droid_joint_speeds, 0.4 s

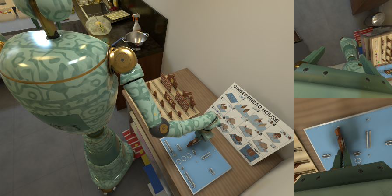R joints -43 25 66 76 79 -97 23, -61 -666 78, -1 0 -100, -87 -50 1, 6. L joints 136 51 -110 117 158 -112 99, 346 223 520, 0 0 -100, 0 -100 0, 110. Torso joints 533. Base. Camera -477 -337 942, 64 0 -77, 4 -100 3

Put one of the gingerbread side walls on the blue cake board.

[0.00, 0.00, 0.00, 0.00, 0.00, 0.00, 0.00, 0.84, 0.00, 0.00, 0.00, 0.00, 0.00, 0.00, 0.00, 0.00, 0.000, 0.000, 0.000, 0.000]
